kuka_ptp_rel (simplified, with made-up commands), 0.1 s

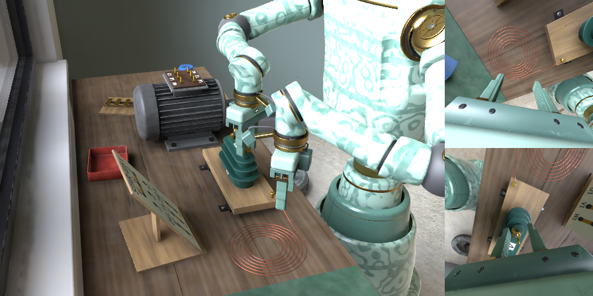R joints 84 1 -87 86 111 -111 -5, 437 66 144, 0 0 -100, 82 57 0, 36. L joints 49 53 -46 119 113 -130 -118, 421 270 136, 0 0 -100, -60 -80 0, 62. Torso joints 294. Base. Camera 789 1015 716, -25 -83 -49, -96 29 0

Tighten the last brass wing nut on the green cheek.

R: PTP_REL {A1 -0.36, A2 0.88, A3 -0.08, A4 0.72, A5 -0.42, A6 0.22, A7 -0.25}
